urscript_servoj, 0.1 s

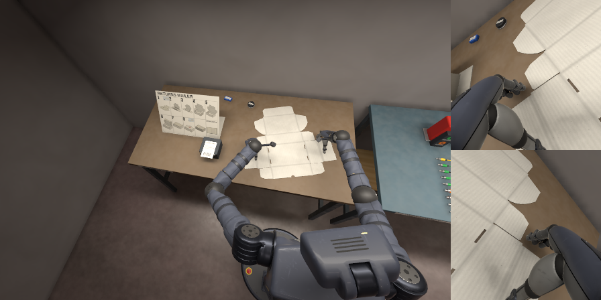R joints 60 1 -31 35 28 -61 -1, 732 -109 880, -13 -4 -99, 95 29 -14, 96, tips 15 -12 123, 21 106 124, 4 106 125, -13 107 122, -28 104 102. L joints 44 40 -48 86 33 -75 51, 613 284 883, -13 -4 -99, -95 -29 13, 96, tips 15 12 123, 21 -106 124, 4 -106 125, -13 -107 122, -28 -104 102. Torso joints 759. Base. Camera 44 220 2022, 42 19 -89, 23 -97 -10
servoj([1.0390, 0.0238, -0.5495, 0.6041, 0.4867, -1.0624, -0.0180]) # right
rq_move(0) # right
set_thumb([0.015, -0.012, 0.123]) # right
set_index([0.021, 0.106, 0.124]) # right
set_middle([0.004, 0.106, 0.125]) # right
set_ring([-0.013, 0.107, 0.122]) # right
set_little([-0.028, 0.104, 0.102]) # right
servoj([0.7623, 0.6925, -0.8402, 1.4940, 0.5813, -1.3070, 0.8819]) # left
rq_move(0) # left
set_thumb([0.015, 0.012, 0.123]) # left
set_index([0.021, -0.106, 0.124]) # left
set_middle([0.004, -0.106, 0.125]) # left
set_ring([-0.013, -0.107, 0.122]) # left
set_little([-0.028, -0.104, 0.102]) # left
set_torso([0.759])
set_base([0.000, 0.000, 0.0000])

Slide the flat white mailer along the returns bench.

servoj([1.0357, 0.0085, -0.5483, 0.5482, 0.4854, -1.0106, -0.0334]) # right
servoj([0.7431, 0.6760, -0.8473, 1.4645, 0.5590, -1.2720, 0.8855]) # left
set_base([0.000, 0.000, 0.0001])
